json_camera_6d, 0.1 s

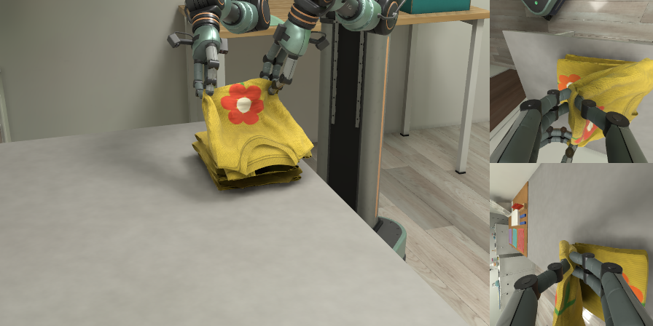R -75 -147 1420, 5 91 -41, -31 40 86, 0, tips 0 -9 145, 12 5 146, -12 6 146. L 57 -165 1459, -37 79 48, 29 59 -75, 2, tips 0 11 146, 12 -7 147, -12 -8 146. Base. Camera 1379, -1 -92 -39
{"right": {"position": [-0.075, -0.147, 1.420], "rotation": [-0.948, -0.081, -0.308, -0.314, 0.404, 0.860], "gripper": 0.000, "thumb": [0.000, -0.009, 0.145], "index": [0.012, 0.005, 0.146], "middle": [-0.012, 0.006, 0.146]}, "left": {"position": [0.057, -0.165, 1.459], "rotation": [0.882, 0.143, 0.449, 0.288, 0.590, -0.754], "gripper": 0.002, "thumb": [0.000, 0.011, 0.146], "index": [0.012, -0.007, 0.147], "middle": [-0.012, -0.008, 0.146]}, "base": [0.000, 0.000, 0.000]}

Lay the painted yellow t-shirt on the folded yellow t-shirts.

{"right": {"position": [-0.076, -0.141, 1.429], "rotation": [-0.948, -0.081, -0.307, -0.313, 0.403, 0.860], "gripper": 0.000, "thumb": [0.000, 0.017, 0.128], "index": [0.012, -0.015, 0.135], "middle": [-0.012, -0.013, 0.136]}, "left": {"position": [0.054, -0.159, 1.469], "rotation": [0.882, 0.143, 0.449, 0.288, 0.591, -0.754], "gripper": 0.000, "thumb": [0.000, -0.018, 0.129], "index": [0.012, 0.017, 0.135], "middle": [-0.012, 0.014, 0.135]}, "base": [0.000, 0.000, 0.000]}
